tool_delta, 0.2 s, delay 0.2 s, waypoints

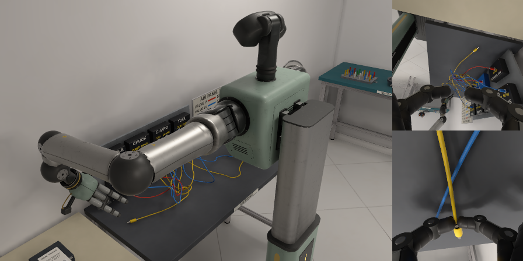R 318 1061 1751, 20 92 34, -77 -7 64, 1, tips 0 -12 129, 23 96 135, 0 7 131, -23 95 135. L -329 747 929, 30 83 47, -84 0 54, 17, tips 0 18 128, 23 -100 131, 0 -16 131, -23 -100 131. Base. Camera 1077, -1 47 88, 100 2 0

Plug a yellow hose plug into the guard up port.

R497496465494505487499t500505497i500491506m500492495r500493505 L500499500500500500501t500500500i500497498m500499500r500497498 B500500500
